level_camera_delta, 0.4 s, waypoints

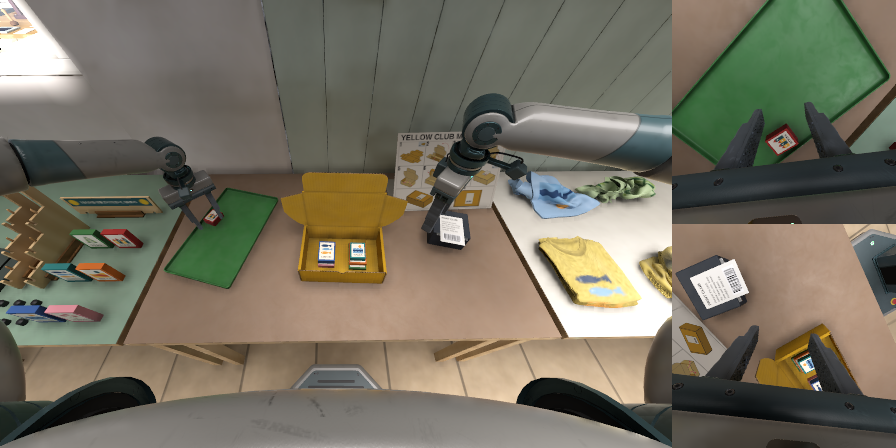R 255 475 379, 0 100 0, -67 0 -74, 72. L -421 622 486, 0 100 -1, -76 0 -65, 59. Base. Head 0 53. Camera 1546, 0 80 60, 100 0 0

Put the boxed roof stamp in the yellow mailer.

R500500500 L457541579500448501500 B500500500 E501500
